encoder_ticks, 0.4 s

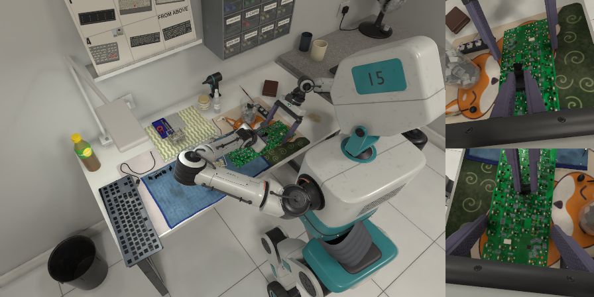R joints 84 35 -87 93 -74 66 -44, 473 -26 16, -7 51 -86, 99 13 0, 119. L joints 110 49 -126 122 76 -20 -1, 463 52 33, 35 -64 -68, -94 -24 -25, 16. Torso joints 195. Base. Camera -220 591 1021, 56 -28 -78, -46 -89 -1
3007,2443,1055,3107,1205,2803,1553,119,3303,2610,615,3439,2910,1822,2033,16,195,0,0,2048

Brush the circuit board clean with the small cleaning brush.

3007,2442,1055,3105,1206,2805,1548,113,3296,2607,618,3419,2942,1824,1994,8,194,0,0,2048
